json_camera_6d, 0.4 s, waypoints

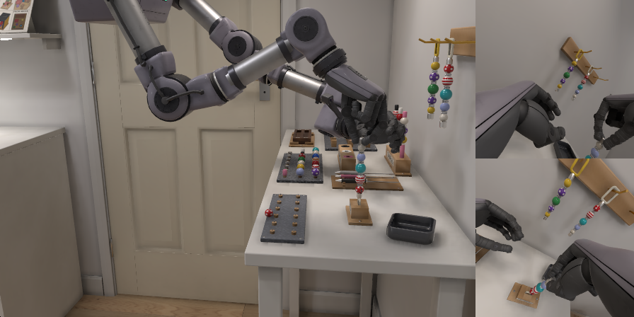R 233 -40 837, 2 97 24, 93 7 -35, 3, tips 15 37 125, 21 55 126, 5 55 125, -12 41 57, -28 39 52. L 301 -48 935, -16 44 -89, -92 25 29, 21, tips 15 -29 125, 22 -65 126, 5 -65 125, -12 -65 122, -32 -65 109. Base. Camera 338, -2 -97 -25
{"right": {"position": [0.233, -0.040, 0.837], "rotation": [0.362, -0.231, 0.903, 0.932, 0.073, -0.355], "gripper": 0.003, "thumb": [0.015, 0.037, 0.125], "index": [0.021, 0.055, 0.126], "middle": [0.005, 0.055, 0.125], "ring": [-0.012, 0.041, 0.057], "little": [-0.028, 0.039, 0.052]}, "left": {"position": [0.301, -0.048, 0.935], "rotation": [-0.349, -0.865, -0.361, -0.923, 0.250, 0.292], "gripper": 0.021, "thumb": [0.015, -0.029, 0.125], "index": [0.022, -0.065, 0.126], "middle": [0.005, -0.065, 0.125], "ring": [-0.012, -0.065, 0.122], "little": [-0.032, -0.065, 0.109]}, "base": [0.000, 0.000, 0.000]}

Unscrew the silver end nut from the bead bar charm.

{"right": {"position": [0.234, -0.040, 0.837], "rotation": [-0.511, -0.204, 0.835, 0.859, -0.141, 0.492], "gripper": 0.000, "thumb": [0.016, 0.050, 0.120], "index": [0.020, 0.047, 0.123], "middle": [0.005, 0.051, 0.123], "ring": [-0.012, 0.043, 0.055], "little": [-0.028, 0.041, 0.050]}, "left": {"position": [0.301, -0.048, 0.935], "rotation": [-0.349, -0.865, -0.361, -0.923, 0.251, 0.292], "gripper": 0.020, "thumb": [0.015, -0.030, 0.124], "index": [0.022, -0.065, 0.125], "middle": [0.005, -0.065, 0.125], "ring": [-0.013, -0.065, 0.122], "little": [-0.032, -0.065, 0.109]}, "base": [0.000, 0.000, 0.000]}
